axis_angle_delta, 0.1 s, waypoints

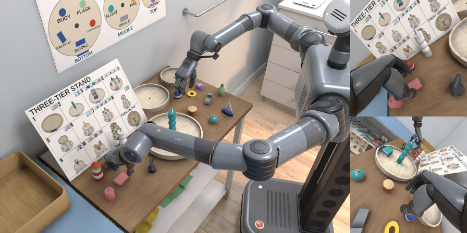R 583 -104 93, 0 0 -100, 50 87 1, 43, tips 17 17 124, 26 77 124, 6 77 124, -13 40 67. L 728 362 61, -1 -2 -100, -92 39 1, 46, tips 16 -16 124, 26 -78 125, 6 -78 124, -13 -40 67. Base. Camera 393 1018 970, 16 -72 -68, -98 -21 0

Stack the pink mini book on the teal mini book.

right position: 0.0 0.1 0.0; gripper: 4.3; thumb: 0.0 0.0 0.0; index: 0.0 0.0 0.0; middle: 0.0 0.0 0.0; ring: 0.0 0.0 0.0
left position: 0.8 0.7 -0.6; rotation: 0.50 -0.77 0.41 1.0; gripper: 4.6; thumb: 0.0 0.0 0.0; index: 0.0 0.0 0.0; middle: 0.0 0.0 0.0; ring: 0.0 0.0 -0.1
base: 0.0 0.0 0.0
